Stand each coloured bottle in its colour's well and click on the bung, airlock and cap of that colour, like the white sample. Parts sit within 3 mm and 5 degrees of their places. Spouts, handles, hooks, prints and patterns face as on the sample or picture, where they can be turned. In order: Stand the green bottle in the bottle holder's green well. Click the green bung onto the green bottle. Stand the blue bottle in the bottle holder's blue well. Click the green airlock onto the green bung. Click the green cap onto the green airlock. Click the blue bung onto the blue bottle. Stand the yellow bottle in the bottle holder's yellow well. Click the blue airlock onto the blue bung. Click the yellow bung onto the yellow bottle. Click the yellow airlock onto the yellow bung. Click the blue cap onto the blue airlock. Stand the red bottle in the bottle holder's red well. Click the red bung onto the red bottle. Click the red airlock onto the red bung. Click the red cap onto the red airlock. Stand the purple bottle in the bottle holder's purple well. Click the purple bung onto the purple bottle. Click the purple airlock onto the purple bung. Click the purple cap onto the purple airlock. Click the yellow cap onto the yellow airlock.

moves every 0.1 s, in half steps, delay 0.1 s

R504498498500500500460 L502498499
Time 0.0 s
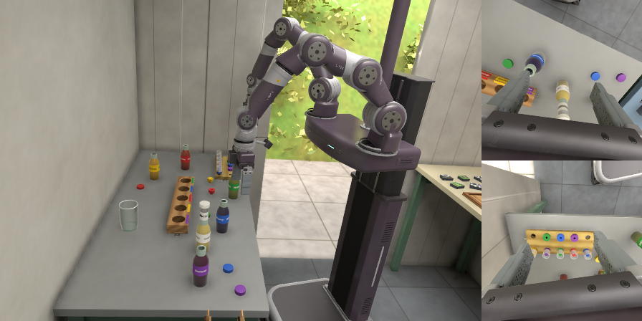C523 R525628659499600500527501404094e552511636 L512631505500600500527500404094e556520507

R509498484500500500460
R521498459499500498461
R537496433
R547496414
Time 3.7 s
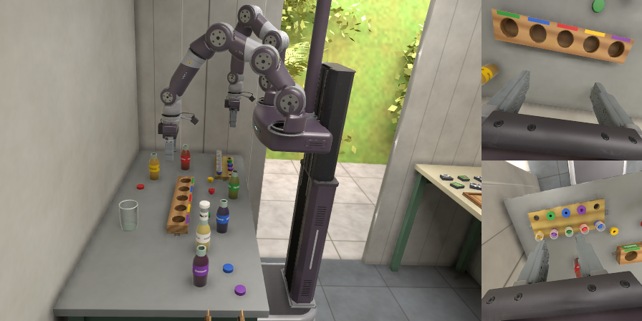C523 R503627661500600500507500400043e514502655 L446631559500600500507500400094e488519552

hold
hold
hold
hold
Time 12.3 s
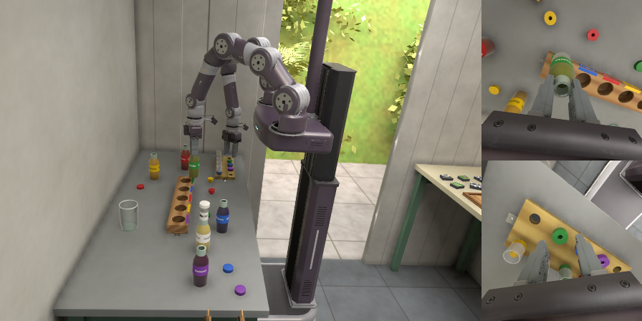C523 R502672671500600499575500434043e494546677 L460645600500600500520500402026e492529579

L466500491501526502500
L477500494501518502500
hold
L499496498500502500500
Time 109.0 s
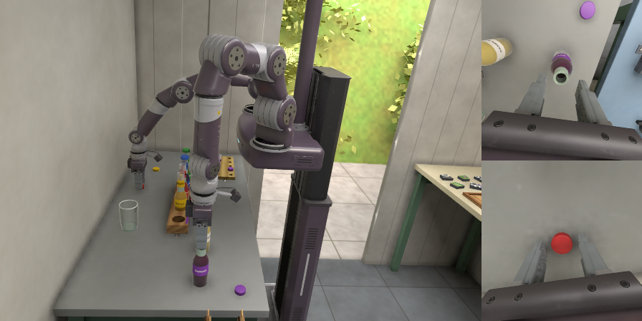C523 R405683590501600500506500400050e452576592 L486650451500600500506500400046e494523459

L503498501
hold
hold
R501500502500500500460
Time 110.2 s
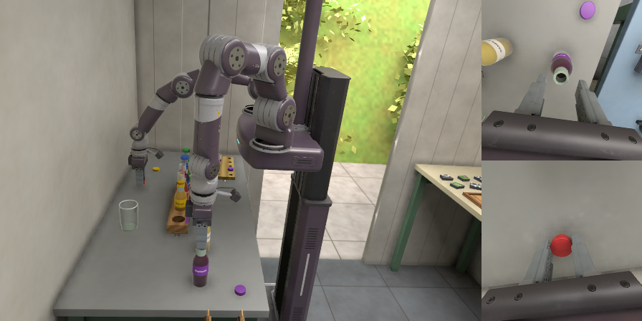C523 R408673589499600500506500400031e453564591 L486650451500600500506500400046e494523459

R553404467
R559408466
R566416463
R571422458
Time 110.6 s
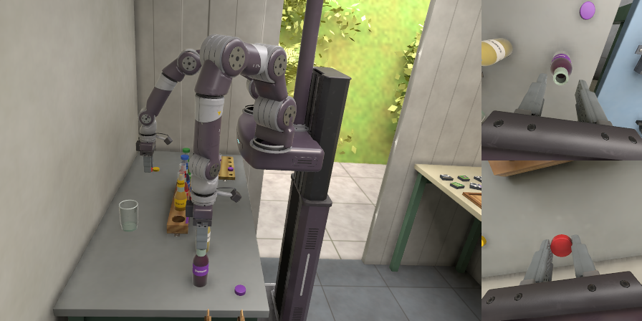C523 R420654581499600500506500400031e460541586 L486650451500600500506500400046e494523459

R576426455
R578428454
R578428454
R579432456
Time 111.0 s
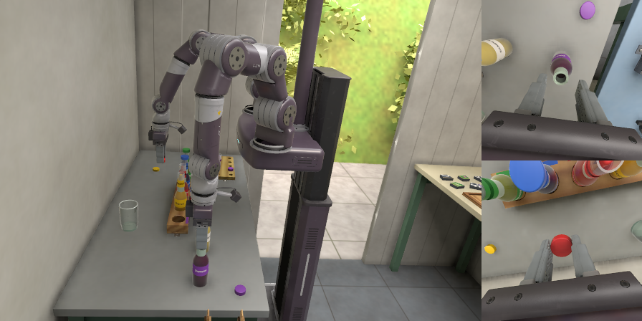C523 R436639571499600500506500400031e472524581 L486650451500600500506500400046e494523459

R584446453
R585462451
R570476461
R551488473
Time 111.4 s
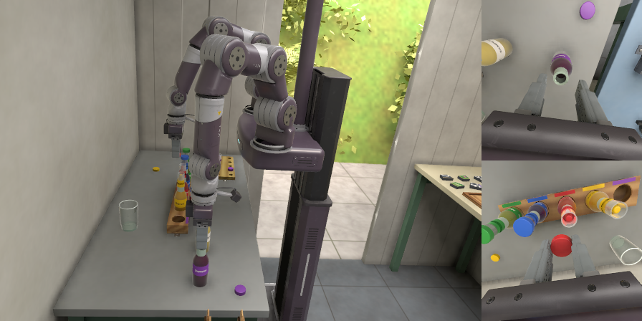C523 R453630561499600500506500400031e484514576 L486650451500600500506500400046e494523459

R527494486
R510498497
R503498501500500500500
hold
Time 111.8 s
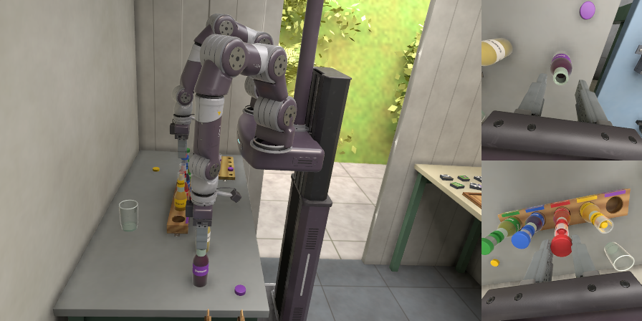C523 R456630559500600500506500400031e486513575 L486650451500600500506500400046e494523459

hold
R504520503
R505540502
R505540502
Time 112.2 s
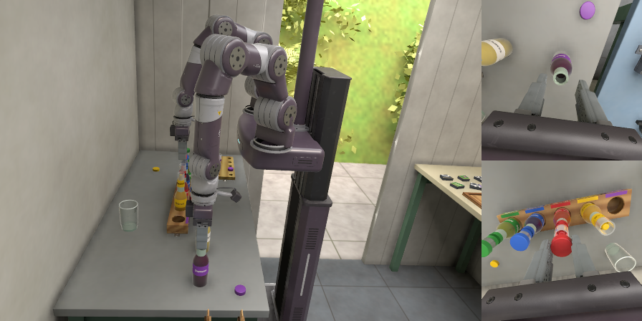C523 R456634559500600500506500400031e484516573 L486650451500600500506500400046e494523459

R504528503
R501518502
R502514504
hold
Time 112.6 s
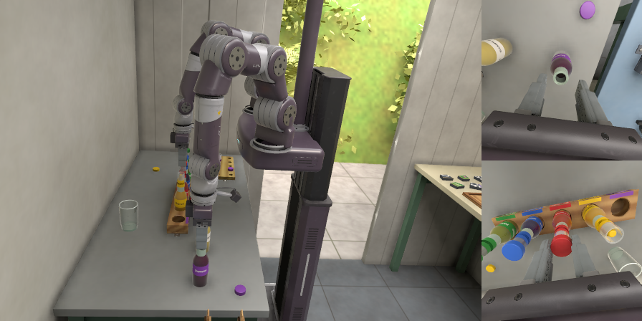C523 R456639559500600500506500400031e482519572 L486649451500600500506500400046e494523459

R501506502
hold
hold
R504508503
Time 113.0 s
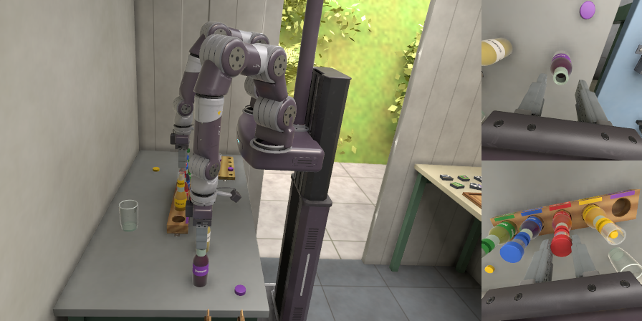C523 R456640559500600500506500400031e482520572 L486650451500600500506500400046e494523459

R504518503
R504528503
R503534501 L499502503
R503536501 L496524502
